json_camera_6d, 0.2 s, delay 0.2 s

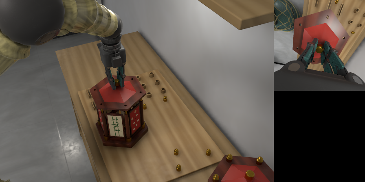R -77 -37 1129, 5 76 64, 93 -27 25, 21. Base. Camera 974, -5 -76 -65
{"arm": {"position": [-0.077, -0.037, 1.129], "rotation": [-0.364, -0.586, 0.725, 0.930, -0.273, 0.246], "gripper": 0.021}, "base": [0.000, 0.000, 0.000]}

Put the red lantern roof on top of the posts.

{"arm": {"position": [-0.077, -0.030, 1.136], "rotation": [-0.355, -0.588, 0.726, 0.933, -0.267, 0.240], "gripper": 0.000}, "base": [0.000, 0.000, 0.000]}
